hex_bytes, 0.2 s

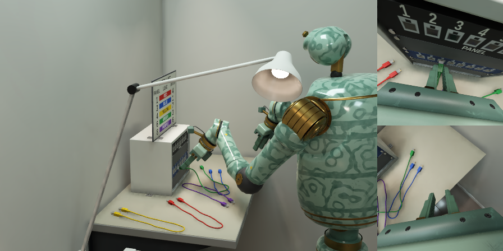R 296 580 1949, -33 87 37, 74 -1 68, 26. L -13 620 1817, -64 75 17, 25 0 97, 13. Base. Camera 1534, 0 24 97, 100 0 0

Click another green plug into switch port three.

800800800800800800C4282D7FC829800800800FE8800800800
